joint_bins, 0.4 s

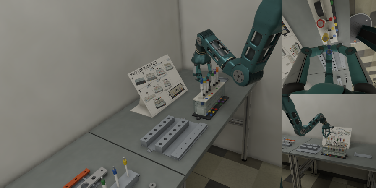R joints -2 13 110 -12 -84 -164, 500 -7 221, 1 0 -100, -96 30 -1, 10, tips 0 -13 151, 12 7 151, -12 7 151. Torso joints 828. Base. Camera -405 653 674, 86 -29 -41, -38 -91 -15

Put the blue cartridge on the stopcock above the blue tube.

128 126 124 128 134 129 0 128 128 128 128 128 128 128 128 128 128 128 128 128
